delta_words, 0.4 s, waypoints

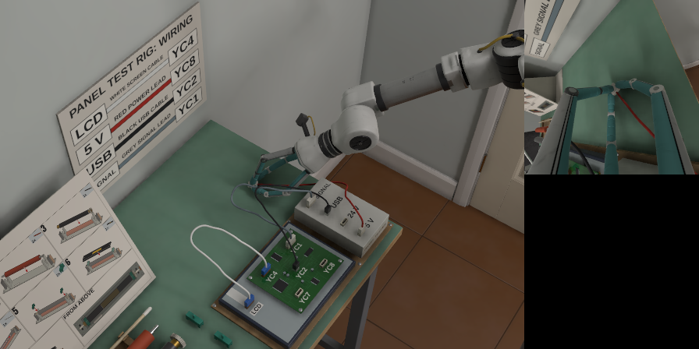R -12 1409 1122, -77 64 2, 64 77 -1, 8, tips 0 -2 198, 15 7 199, -12 6 199. Base. Camera 1437, 0 78 63, 100 0 0

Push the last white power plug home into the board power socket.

R down 1 tipaway 0 close 6t500509496i479492492m521491491 B500500500
